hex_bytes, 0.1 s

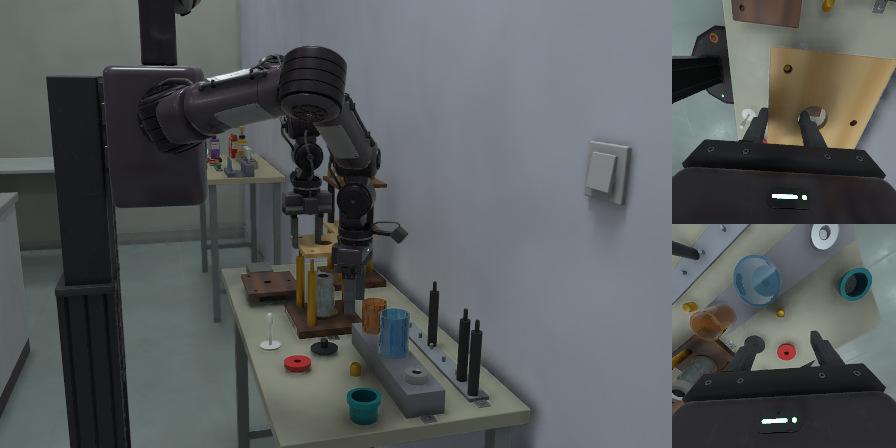R 41 440 1184, 0 100 0, -25 0 -97, 75. L -66 394 1457, 0 100 0, 96 0 28, 44. Base. Camera 602, 0 23 97, 100 -1 0

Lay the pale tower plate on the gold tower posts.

8008008008008008005157FC7FC80E800800800AFA800800800
